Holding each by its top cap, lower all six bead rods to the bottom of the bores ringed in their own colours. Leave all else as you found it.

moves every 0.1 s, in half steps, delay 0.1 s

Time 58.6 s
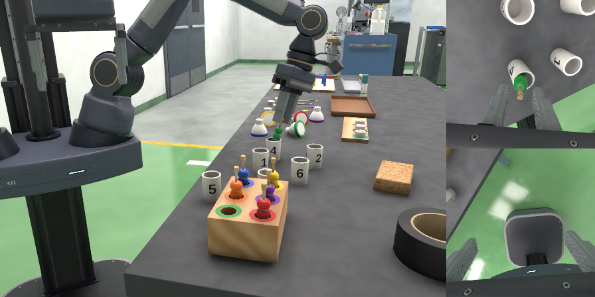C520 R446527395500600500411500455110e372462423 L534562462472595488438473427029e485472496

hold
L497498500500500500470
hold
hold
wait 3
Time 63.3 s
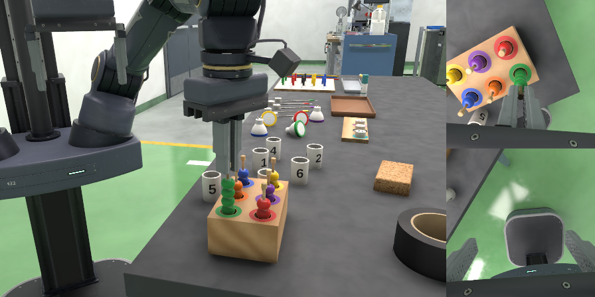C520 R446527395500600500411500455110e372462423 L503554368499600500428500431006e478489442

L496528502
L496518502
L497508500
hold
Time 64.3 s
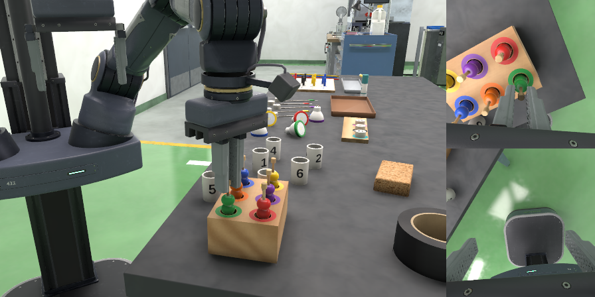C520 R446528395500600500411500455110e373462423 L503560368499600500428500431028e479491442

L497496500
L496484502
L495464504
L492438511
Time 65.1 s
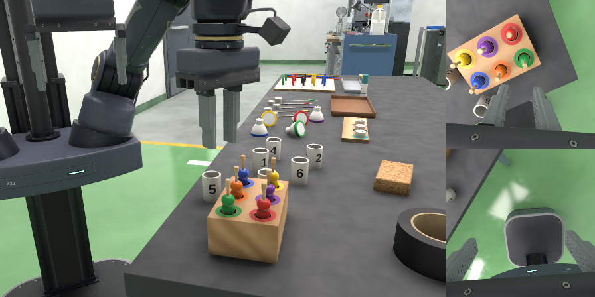C520 R446527395500600500411500455110e372462423 L498541376499600500428499431029e476479451

L469458552
L479478534
L489490516
hold
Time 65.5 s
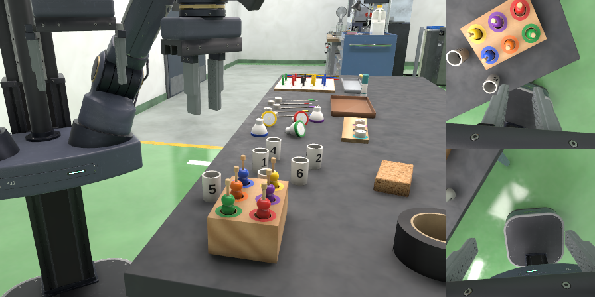C520 R446527395500600500411500455110e373462423 L494535383499600500428499431029e474473459

hold
hold
hold
hold
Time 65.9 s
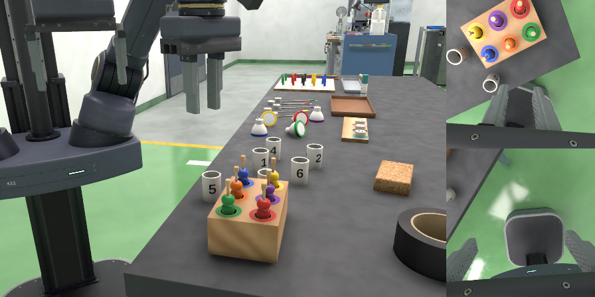C520 R446527395500600500411500455110e373462423 L494535383499600500428500431029e474473459

hold
hold
hold
hold
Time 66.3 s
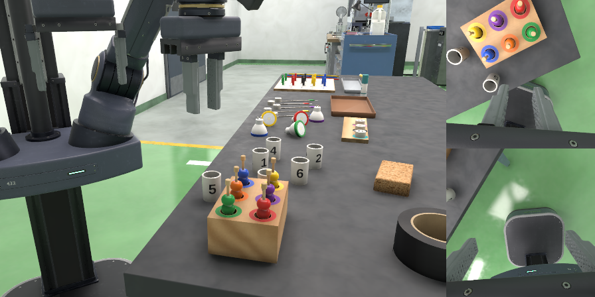C520 R446527395500600500411500455110e373462423 L494535383499600500428500431029e474473459

done
